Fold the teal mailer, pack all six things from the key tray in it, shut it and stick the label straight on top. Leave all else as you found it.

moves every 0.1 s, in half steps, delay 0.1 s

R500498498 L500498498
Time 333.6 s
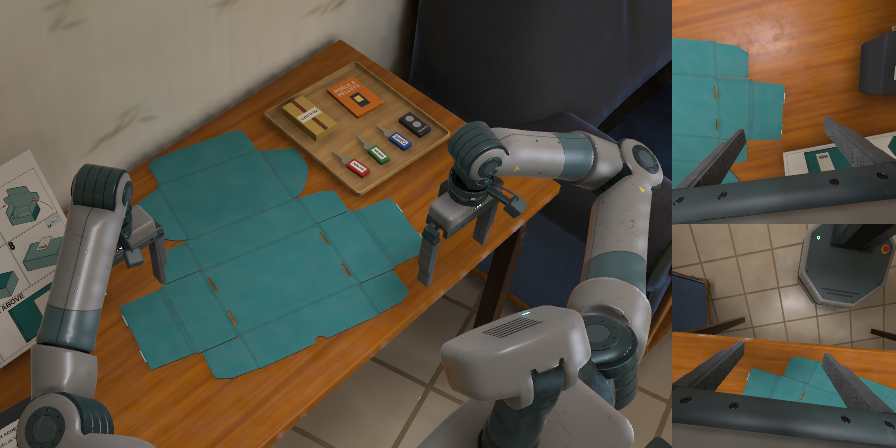C550 R569823499500600500427500432128e640793524 L433825473500600500427500432128e430791395

R500494498 L500494498
R500484498e496488501 L500484498e503486504
R499468496e496472501 L501468496e502470502
R499450496e498454500 L501450496e500452502
R501436496e494444503 L501436496e503442504
R501436496e492448503 L500438498e503444506
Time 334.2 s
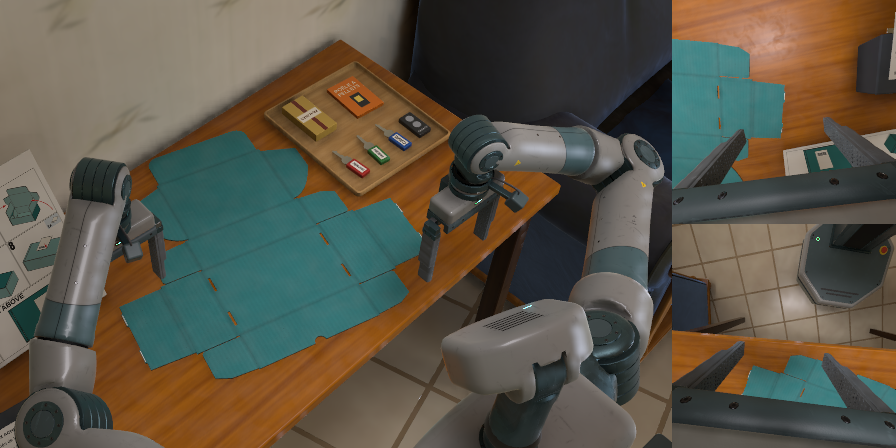C550 R569818499500600500427500432128e640786524 L433820473500600500427500431128e430785395

R500442498e494452503 L500444498e503450506
R500450498e494458501 L500452498e503454504
R500448498e496452501 L499448496e502450502
R499446496e498450500 L499444496e502446502
R499442496e498444500 L499440496e502442502
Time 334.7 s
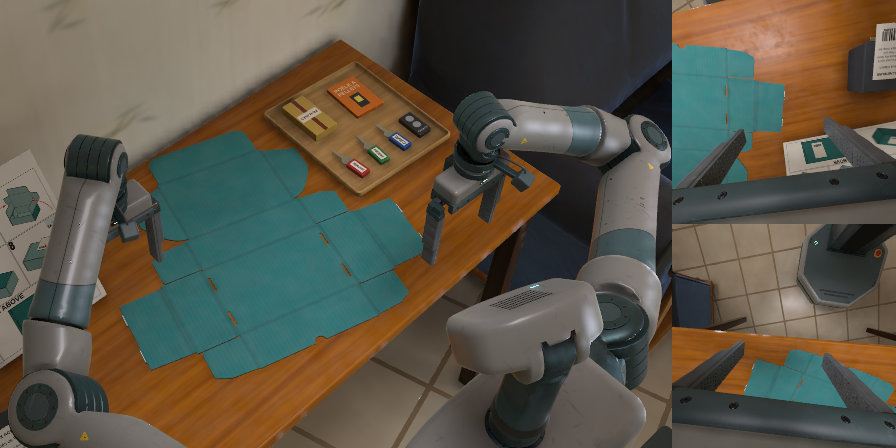C550 R569806499500600500427500432128e640776525 L432809473500600500427500432128e430774395

R499440496e496444501 L499440496e503442504
R500438498e498442500 L500440498e502442502
R500438498e498442500 L502440498e502442502
R500444498e500444500 L502446498e502444502
R499456496e502454500 L501456496e500454500
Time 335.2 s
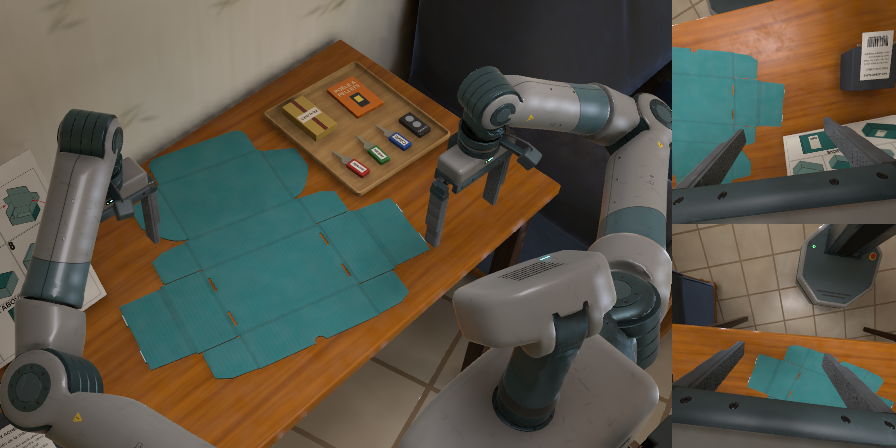C550 R569794499500600500427500432128e640763525 L432796473500600500427500431128e430762395

L499474496
Re498490500 Le502488502
R500494498
hold
hold
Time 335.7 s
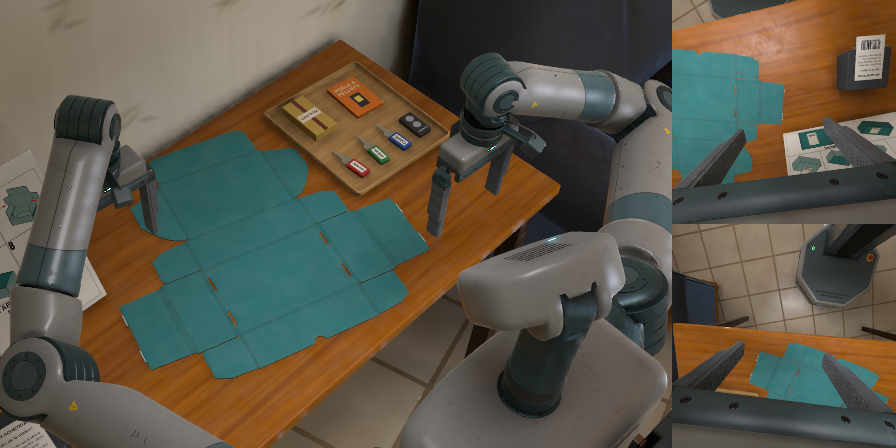C550 R569790499500600500427500432128e640760524 L432792473500600500427500431128e430758395

hold
B501500497
B505501485
B512503467
B518504451
B521504442
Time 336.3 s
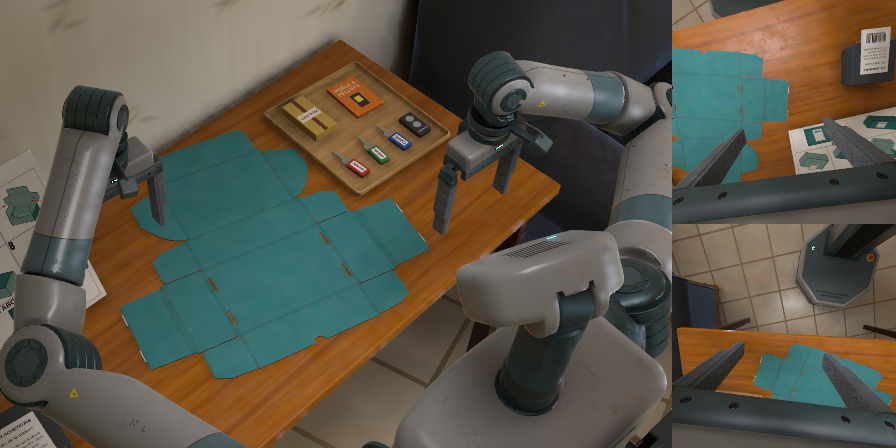C550 R574790501500600500423500436128e649760521 L437792483500600500423500436128e429759410

B521504442
B518504451
B512503466
hold
hold
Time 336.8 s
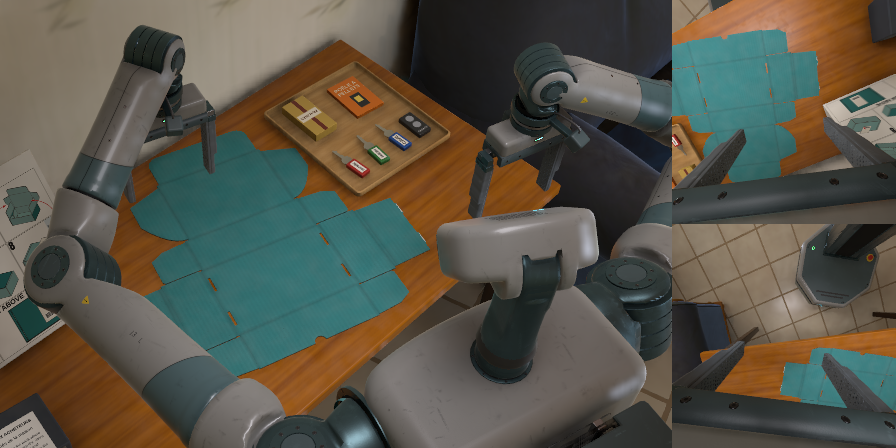C550 R589790506500600500413500450128e665760513 L451792511500600499413499450128e430758436

hold
hold
hold
R466522529500500500460e482492513 L519524493500500500460e497502496
R433544558500500500460e463480523 L539548487500500500460e490502489
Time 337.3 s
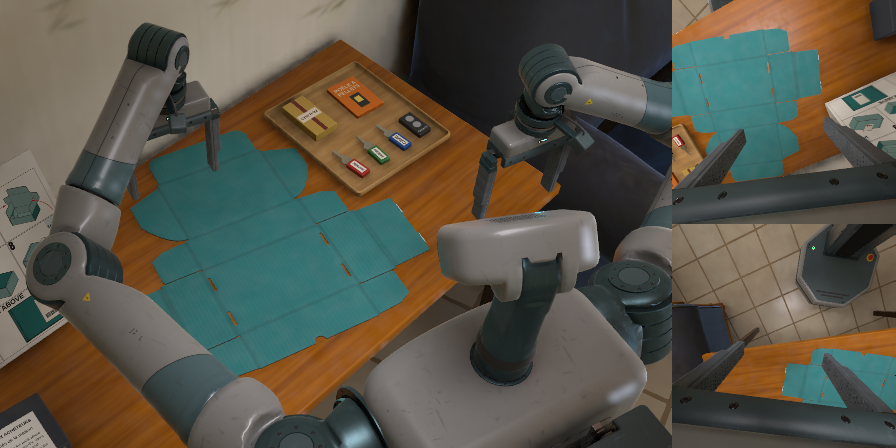C550 R589790505500600500413500450125e664759514 L451792511500600500413500450128e430759435

R406562580500500500460e446468532 L554570480500500500460e486504484
R400570591502500500460e436466535 L558578482500500500460e488498488
R398572593502500502460e426482536 L560578482500500498464e490494489
R398572595504500501460 L560576480e495506493
R398570595504500501470 L560574480e504522501
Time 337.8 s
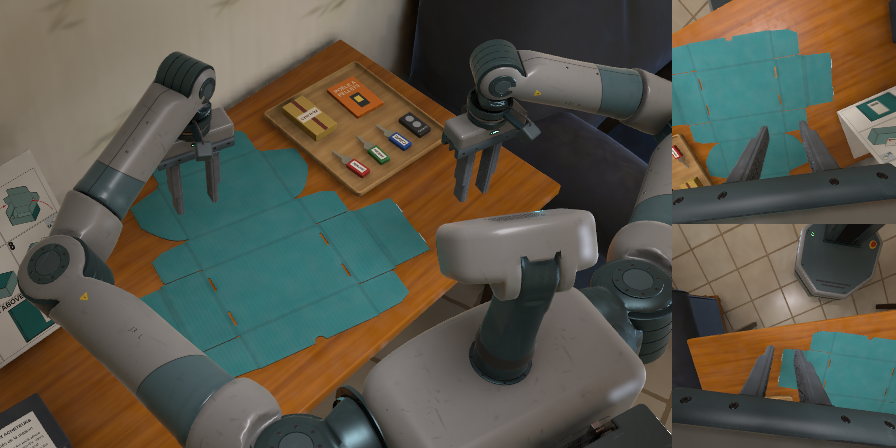C550 R570803522501600499413500450015e651755521 L462807508499600500413499450050e427758433

R396572593 L560576480e508540501
R396572593 L562578481e515548506
R396572593 L562578481
R396572593502498502500 L560578482
R398572593 L554582482502498500500
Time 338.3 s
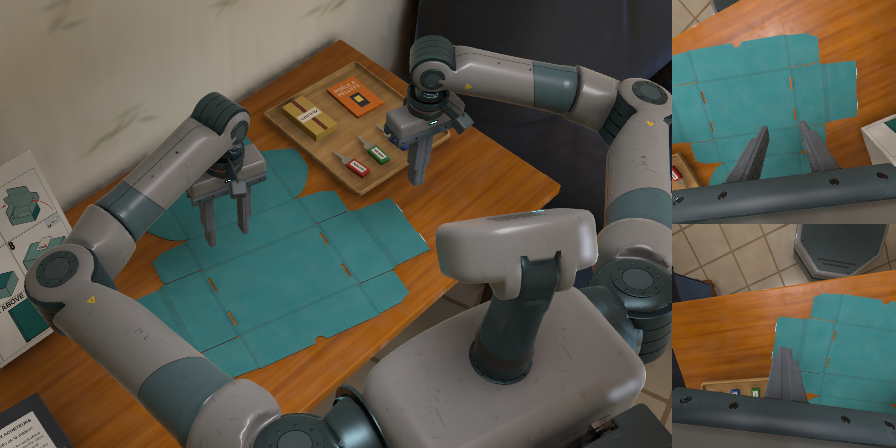C550 R549818542501600499413500450000e629762526 L474823505500600500413499450050e430767433

R398574591 L544586486
R401578588 L535588489
R417594572 L521582493
R439608553 L511574494
R466604529 L505560495
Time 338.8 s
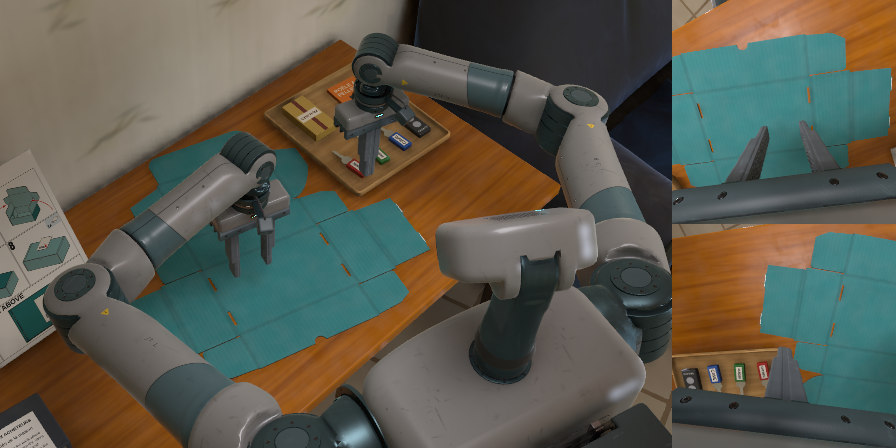C550 R530836559501600498414500449000e606769526 L482841503500600500414500449050e433778433

R484586514 L501544496
R496554503 L501526496
R500526500
hold
hold
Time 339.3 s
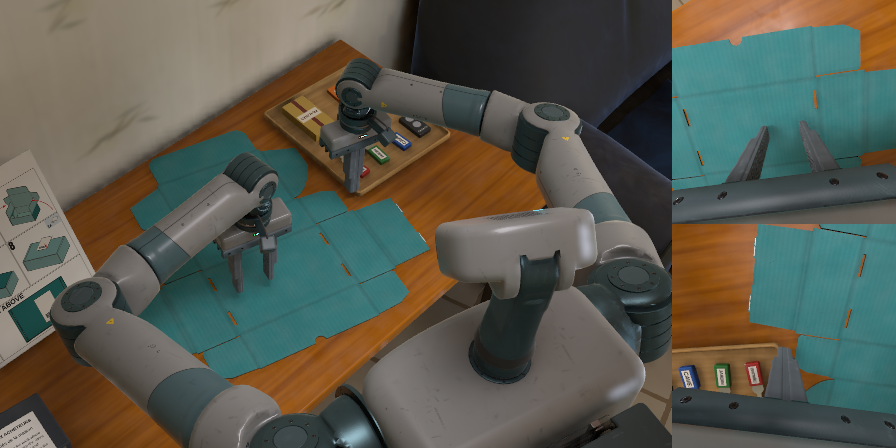C550 R527850562501600499414500449000e603774525 L483849502500600500414500449050e434782432

hold
hold
hold
R501494496 L500496498
hold
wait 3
